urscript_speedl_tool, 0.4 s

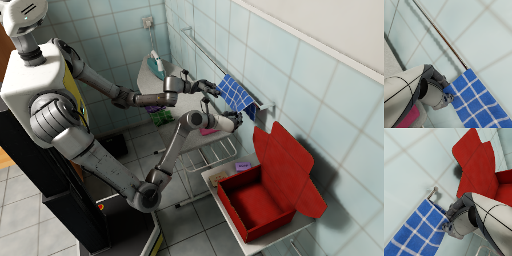R 158 722 811, 49 31 81, 80 22 -56, 0, tips 18 45 133, 25 58 134, 6 55 135, -11 52 131. L 88 724 985, 87 27 -40, -33 -27 -90, 0, tips 18 -47 133, 24 -60 134, 7 -59 134, -11 -56 131. Base. Camera 999, -4 70 71, 100 6 0

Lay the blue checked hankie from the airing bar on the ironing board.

speedl(in_tool([0.010, -0.054, -0.072, 0.13, -0.21, 0.15]), a=5) # right
rq_move(255) # right
set_thumb([0.000, 0.000, 0.000]) # right
set_index([0.000, 0.000, 0.000]) # right
set_middle([0.000, 0.000, 0.000]) # right
set_ring([0.000, 0.000, 0.000]) # right
speedl(in_tool([0.014, 0.061, -0.070, 0.02, -0.16, -0.19]), a=5) # left
rq_move(255) # left
set_thumb([0.000, 0.000, 0.000]) # left
set_index([0.000, 0.000, 0.000]) # left
set_middle([0.000, 0.000, 0.000]) # left
set_ring([0.000, 0.000, 0.000]) # left
set_base([0.000, 0.000, 0.000])
